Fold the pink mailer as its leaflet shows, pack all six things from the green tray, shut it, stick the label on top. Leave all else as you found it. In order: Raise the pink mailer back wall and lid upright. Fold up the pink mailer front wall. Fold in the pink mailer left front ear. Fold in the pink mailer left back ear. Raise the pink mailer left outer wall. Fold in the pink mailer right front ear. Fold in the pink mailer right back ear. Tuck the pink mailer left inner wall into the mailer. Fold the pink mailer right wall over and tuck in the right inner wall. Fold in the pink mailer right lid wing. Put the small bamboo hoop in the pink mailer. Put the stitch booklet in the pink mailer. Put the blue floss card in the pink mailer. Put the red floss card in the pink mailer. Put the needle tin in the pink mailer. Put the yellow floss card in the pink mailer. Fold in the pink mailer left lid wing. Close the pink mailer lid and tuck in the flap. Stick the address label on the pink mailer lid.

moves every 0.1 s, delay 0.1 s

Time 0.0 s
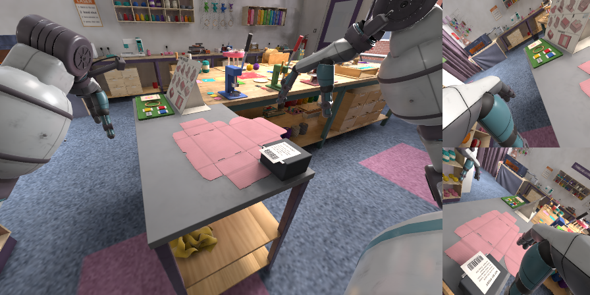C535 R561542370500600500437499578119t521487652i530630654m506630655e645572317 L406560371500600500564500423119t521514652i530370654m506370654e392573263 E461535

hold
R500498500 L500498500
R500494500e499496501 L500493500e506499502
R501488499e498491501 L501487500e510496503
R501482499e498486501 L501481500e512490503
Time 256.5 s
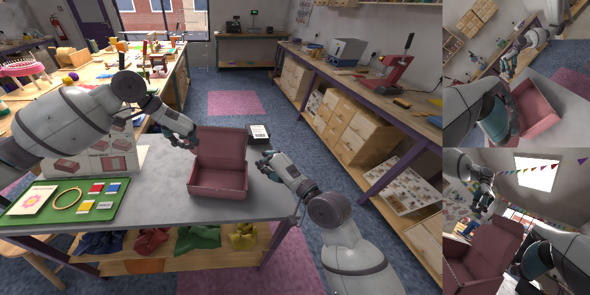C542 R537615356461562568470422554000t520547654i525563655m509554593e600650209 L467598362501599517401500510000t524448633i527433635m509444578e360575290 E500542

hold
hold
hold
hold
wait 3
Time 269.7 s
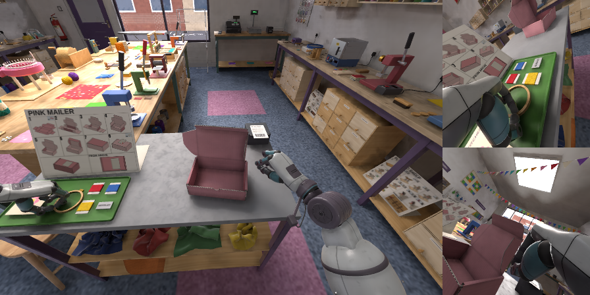C542 R537615356461562568470422554000t520547654i525563655m509554593e600650209 L340648331500600500434500425000t524454632i528434634m509446584e328536218 E500542

L500489500m500499498
L500483500t500498500i500503499
L501479500
L501474500t500497500
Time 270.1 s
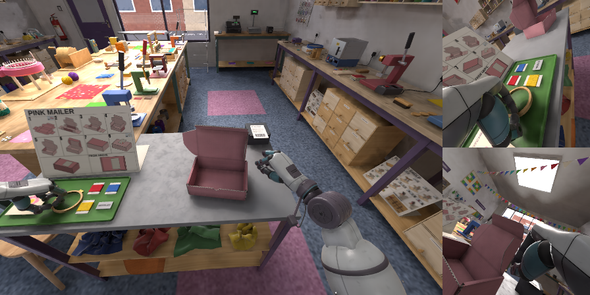C542 R537615356461562568470422554000t520547654i525563655m509554593e600650209 L340644331500600500434500425000t524454632i528435635m509445581e328534217 E500542

L503470500
L509466499t500497499i500502499
L515463499
L498506500
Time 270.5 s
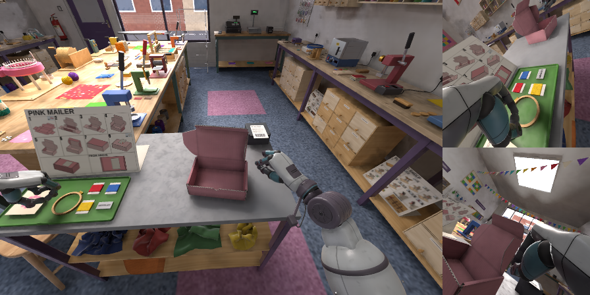C542 R537615356461562568470422554000t520547654i525563655m509554593e600650209 L342632331500600500434500425000t524452633i528436635m509445581e328528214 E500542

hold
hold
hold
hold
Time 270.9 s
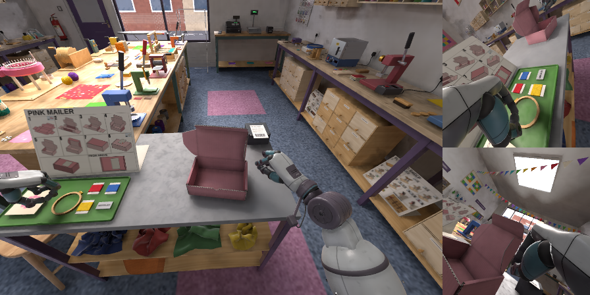C542 R538615356461562568469422554000t520547654i525563655m509554593e600650208 L342634331500600500434500425000t524452633i528436635m509445581e328529214 E500542

hold
hold
hold
hold
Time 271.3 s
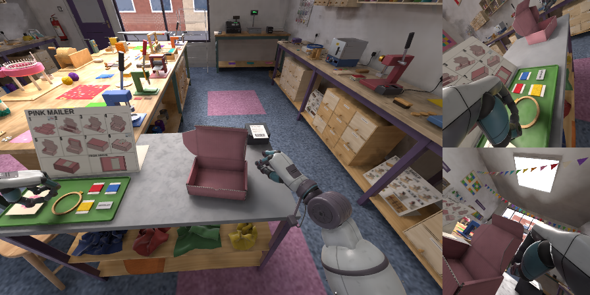C542 R537615356461562568470422554000t520547654i525563655m509554593e600650209 L341633331500600500434500425000t524452633i528436635m509445581e328529214 E500542

hold
hold
hold
hold
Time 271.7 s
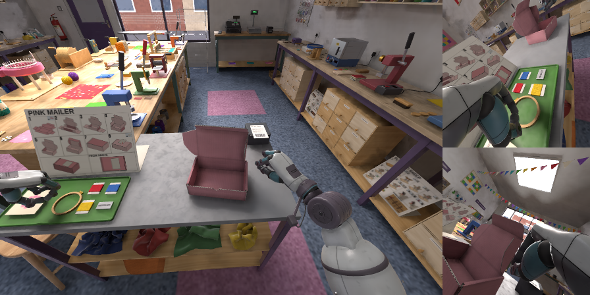C542 R537615356461562568470422554000t520547654i525563655m509554593e600650209 L341634331500600500434500425000t524452633i528436635m509445581e328529214 E500542

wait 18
L500500500500501500500
L499502501500508500500t500499499i500500499m500500501
L499504501500515500500t500505500i499492500m500499504
L498506502500519500500t500512502i498484501m500500505
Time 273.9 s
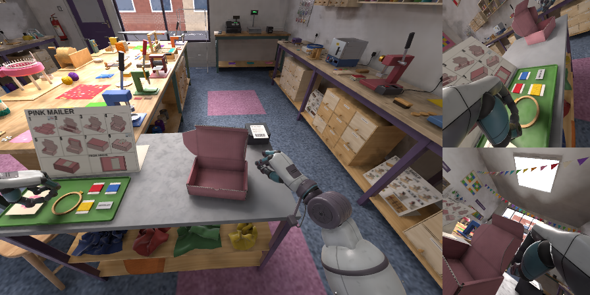C542 R537615356461562568470422554000t520547654i525563655m509554593e600650209 L341634331500600500431500428000t524452633i528436635m509445581e328530215 E500542

L498506502500519500500t500513501i498483501m500501510
L498505501500519500500
L499505501500519501500
L499507501499517501500i500499500
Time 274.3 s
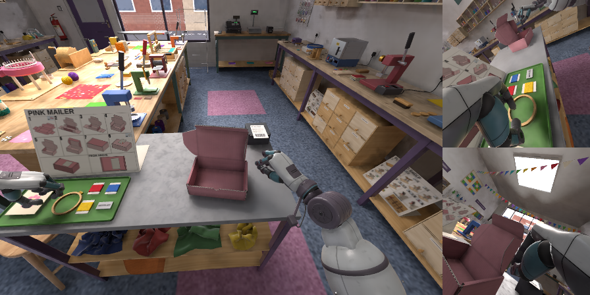C542 R537615356461562568470422554000t520547654i525563655m509554593e600650209 L341636331500600501414501449012t524465633i526418635m509446591e328538220 E500542

L499510501499514500500
L499515501499509500500
L500518500
L500517499
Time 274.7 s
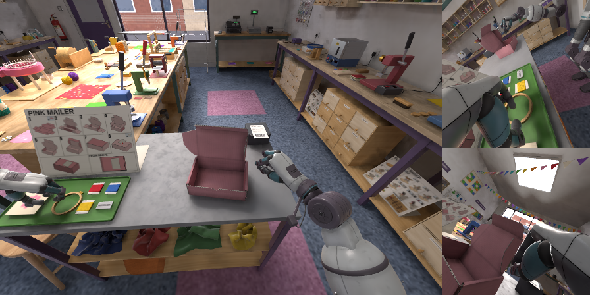C542 R537615356461562568470422554000t520547654i525563655m509554593e600650209 L340640332500600501405500468014t524466633i526417635m509446592e328545225 E500542

L500514499
L500511500
L500509501
hold
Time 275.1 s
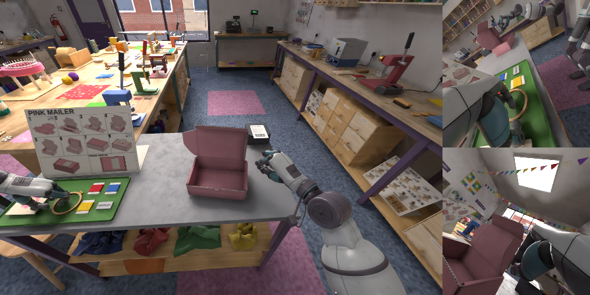C542 R537615356461562568470422554000t520547654i525563655m509554593e600650209 L340646331500600500405500468014t524466633i526417635m509446592e328548227 E500542

hold
hold
hold
hold
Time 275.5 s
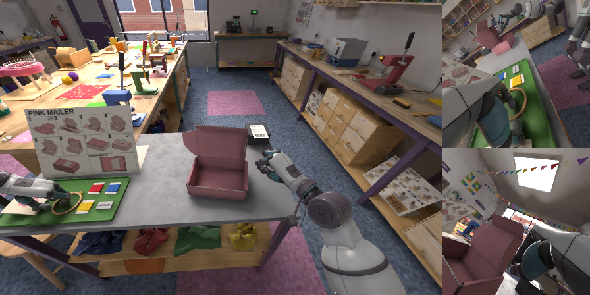C542 R537615356461562568470422554000t520547654i525563655m509554593e600650209 L340647332500600500405500468014t524466633i526417635m509446592e328548227 E500542

hold
L499501499
hold
hold
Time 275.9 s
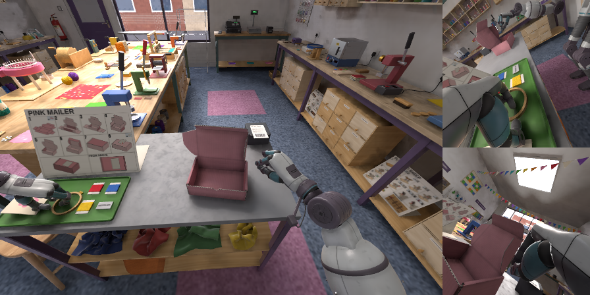C542 R537615356461562568470422554000t520547654i525563655m509554593e600650209 L340647331500600500405500468014t524466633i526417635m509446592e328548227 E500542

L500500500
hold
Lt500497500i500503500
Lt500495500i500505500
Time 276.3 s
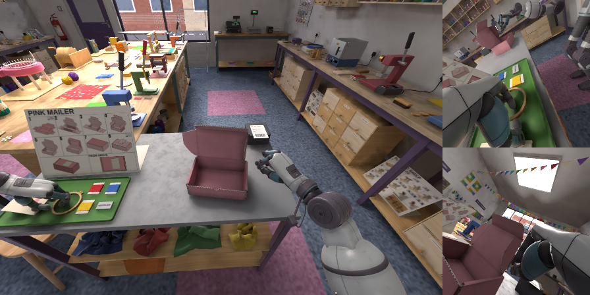C542 R537615356461562568470422554000t520547654i525563655m509554593e600650209 L340647331500600500405500468014t524466633i526417635m509446592e328548227 E500542

Li500505500
Li501505500
Li501505500
Lt500499500i501505500
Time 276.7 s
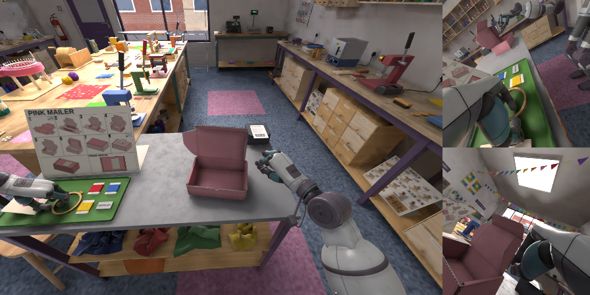C542 R537615356461562568470422554000t520547654i525563655m509554593e600650209 L340647331500600500405500468007t524462634i526423635m509446592e328548227 E500542

Lt500497500i500505500
Lt500496500i500505500
Lt500496500i500505500
Lt500496500i501505500
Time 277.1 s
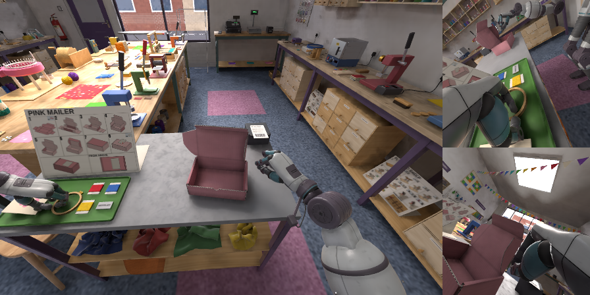C542 R537615356461562568470422554000t520547654i525563655m509554593e600650209 L340647331500600500405500468001t524459634i527429636m509446592e328548227 E500542

Lt500496500i501504500
L500501500t500495500
Lt500499499i500502499
Lt500498497i500504497m500500498
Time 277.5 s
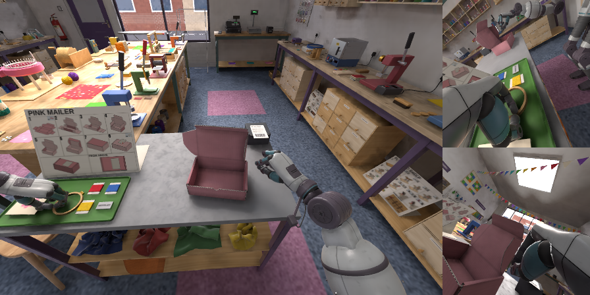C542 R537615356461562568470422554000t520547654i525563655m509554593e600650209 L340647331500600500405500468000t524455634i528433636m509446592e328548227 E500542

Lt501495496i501506496m500501496
L500501500
Lt501495499i501505498m500500496
Lt500498500i500503499m500500496
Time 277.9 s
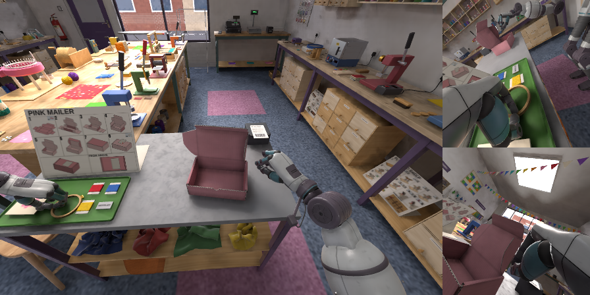C542 R537615356461562568470422554000t520547654i525563655m509554593e600650209 L340648331500600500405500468000t524454632i528435635m509447589e328548227 E500542

L500498500i500502499m500500496
L500495500t501498499m500500496
L500493500m500500497
L500492500m500499498
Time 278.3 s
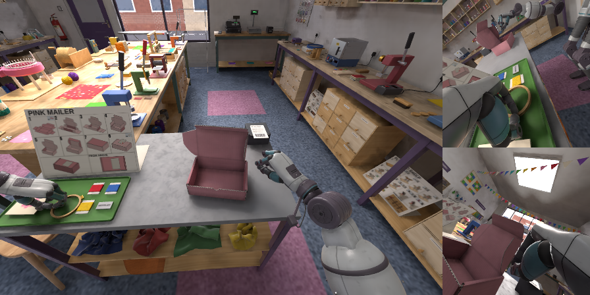C542 R537615356461562568470422554000t520547654i525563655m509554593e600650209 L340647331500600500405500468000t524454633i528436635m509446584e328548227 E500542

L500492500
L500490501m500499499
L500489501
L500489500
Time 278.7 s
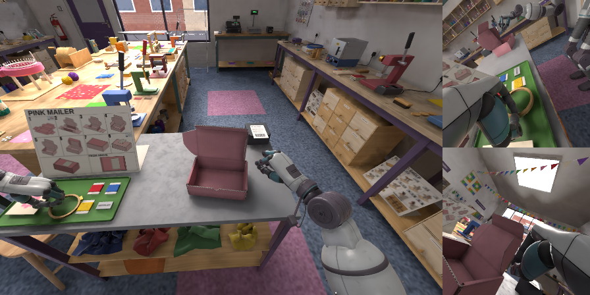C542 R537615356461562568470422554000t520547654i525563655m509554593e600650209 L340643331500600500405500468000t524454632i528436635m509445582e328546226 E500542

L500493500
L500497500
hold
hold
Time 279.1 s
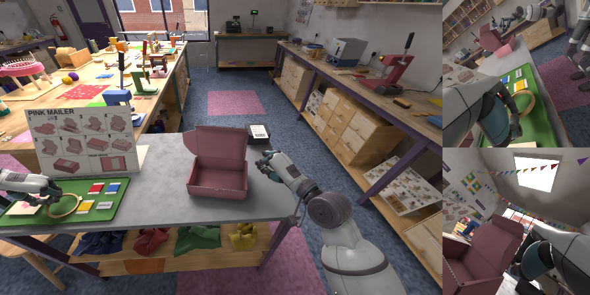C542 R537615356461562568470422554000t520547654i525563655m509554593e600650209 L340640331500600500405500468000t524454632i528435635m509445582e328545225 E500542

hold
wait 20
Lt501497499i500501500
hold
hold
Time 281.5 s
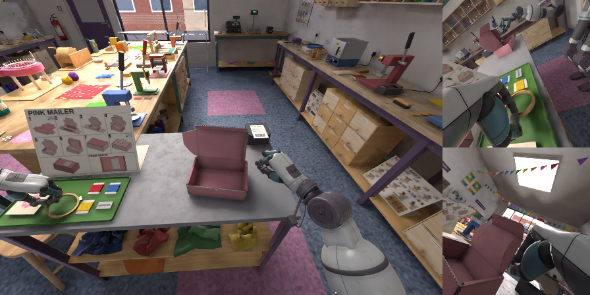C542 R537615356461562568470422554000t520547654i525563655m509554593e600650209 L340640331500600500405500468000t524453632i528435635m509445582e328545225 E500542

Lt500498499i500502499
hold
L501499500500500501500
L503494501499500503500
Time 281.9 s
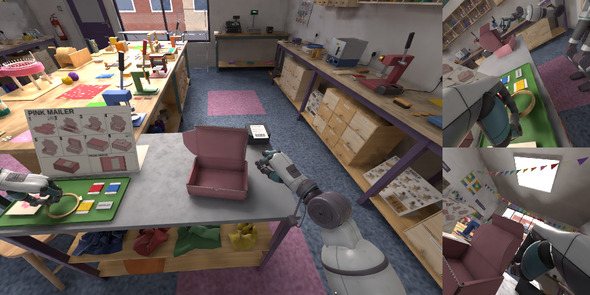C542 R537615356461562568470422554000t520547654i525563655m509554593e600650209 L340640331500600500405500468000t524453632i528435635m509445582e328545225 E500542

L506490502498500505500i500503499
L507488503498500506500
L508488503498500507500t500497499m500499499
L509487503498500507500
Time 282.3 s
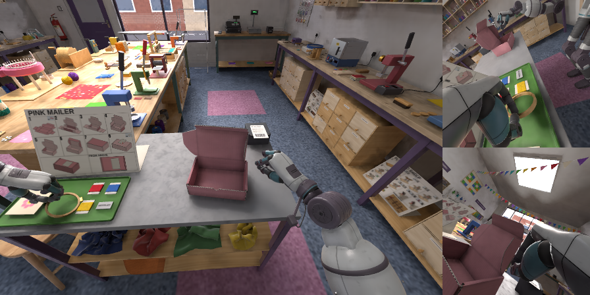C542 R537615356461562568470422554000t520547654i525563655m509554593e600650209 L342637332492600498406492468000t524453632i528435635m509445581e328544225 E500542

L511488504497500507500m500500499
L511489504497500507500i501504498m500500499
L512489504498500507500t501496499m500500498
L513488504498500506500
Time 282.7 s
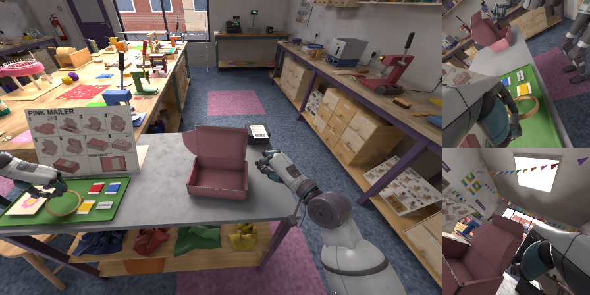C542 R537615356461562568470422554000t520547654i525563655m509554593e600650209 L346632333482598494407481468000t524453632i528435636m509444580e328544226 E500542

L514488505498500504500
L513488504499500503500
L511487504499500502500i501505497
L509485503t501496498
